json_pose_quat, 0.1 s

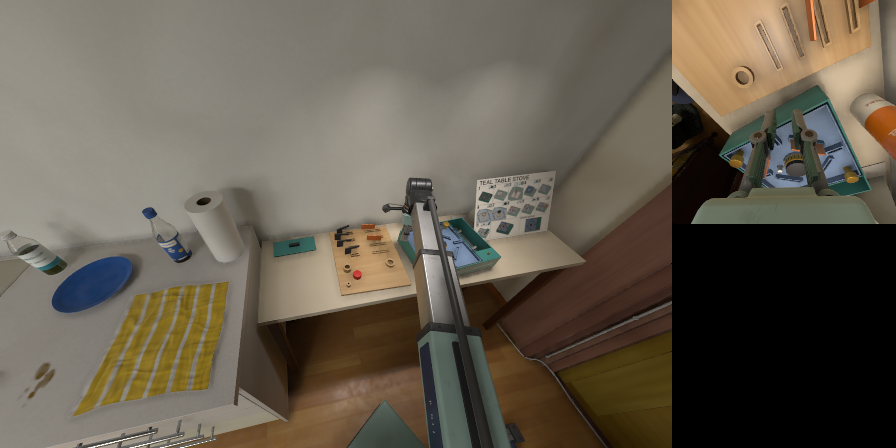R 634 501 121, 0 -1 -100, 84 55 -1, 20. Base. Camera 10 230 789, 48 53 -70, 74 -67 0
{"arm": {"position": [0.634, 0.501, 0.121], "rotation": [0.002, 0.476, 0.879, -0.005], "gripper": 0.020}, "base": [0.000, 0.000, 0.000]}

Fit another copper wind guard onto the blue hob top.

{"arm": {"position": [0.618, 0.563, 0.108], "rotation": [-0.002, 0.422, 0.907, -0.004]}}
